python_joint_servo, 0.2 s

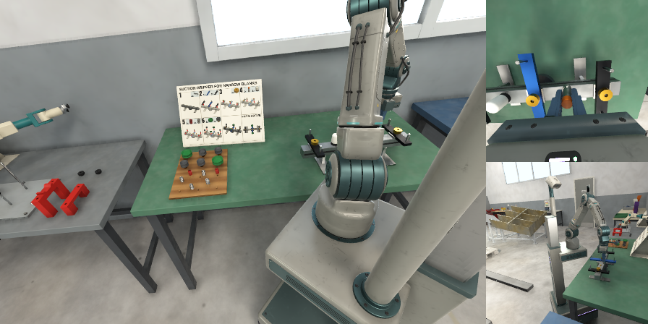R joints 58 29 -30 108 19 47 -55, 134 -474 948, 1 -1 -100, -68 -73 0, 17. Torso joints 513. Base. Camera -33 451 1451, 56 -54 -63, -74 -66 -9
arm.servo_j([1.009, 0.505, -0.518, 1.887, 0.337, 0.828, -0.954])
arm.gripper.move(0.017)
torso.move(0.513)
base.move(0.000, 0.000, 0.000)

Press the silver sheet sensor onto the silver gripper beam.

arm.servo_j([1.014, 0.502, -0.520, 1.909, 0.329, 0.810, -0.968])
arm.gripper.move(0.000)
